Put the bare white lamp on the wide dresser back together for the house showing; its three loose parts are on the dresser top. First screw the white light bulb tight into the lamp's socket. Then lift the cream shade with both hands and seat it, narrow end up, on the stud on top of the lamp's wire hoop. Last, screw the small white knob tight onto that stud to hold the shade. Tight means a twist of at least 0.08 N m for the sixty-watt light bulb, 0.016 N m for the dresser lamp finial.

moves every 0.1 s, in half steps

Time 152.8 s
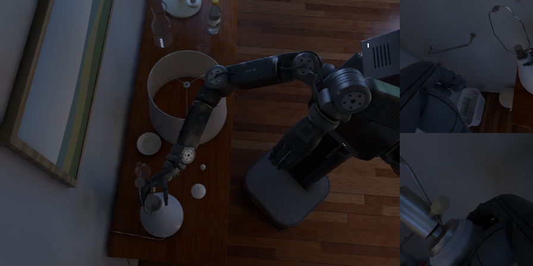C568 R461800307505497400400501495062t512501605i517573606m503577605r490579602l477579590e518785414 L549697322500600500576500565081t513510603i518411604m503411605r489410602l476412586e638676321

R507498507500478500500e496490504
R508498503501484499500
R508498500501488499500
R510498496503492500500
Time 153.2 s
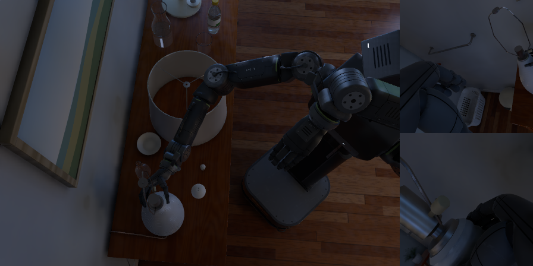C568 R462800307515498401401501485062t512500605i517573606m503577605r490579602l477579590e517784414 L549697322500600500576500565081t513510603i518411604m503411605r489410602l476412586e638677321

R512498495
R512498492503498500500
R512498489t504544491r500493500l500494502
R512498489
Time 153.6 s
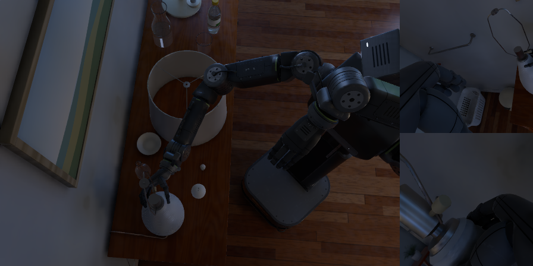C568 R462801307515500401401500485062t513501605i517574606m503577605r490580602l477579590e517784414 L549697323500600500576500565081t513510603i518411604m503411605r489410602l476412586e638677321

R513498491500498500500
hold
R512500492 L506498497
hold
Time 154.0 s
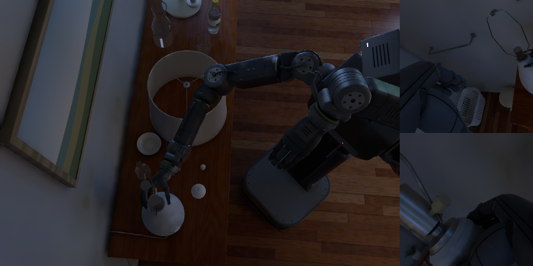C568 R463800306516500401401499484062t513501605i517574606m503577605r490580602l477580590e517784414 L549697322500600500576500565081t513510603i518411604m503411605r489410602l476412586e638677321

hold
L504500499
hold
R506500497
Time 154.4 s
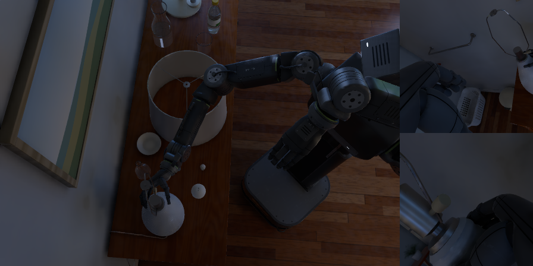C568 R463800306516500401401499484062t514501605i517574606m503577605r490580602l477580590e517784414 L549697323500600500576500565081t513510603i518411604m503411605r489410602l476412586e638677321

R504498499t501533496i500485500m500491500r499494501l499495502
R504498499t500512500i500495500m500497500r500498500l500498501
Rt500499500i500501500m500501500r500501500l500501500
Rt500499500i500501500m500501500r500501500
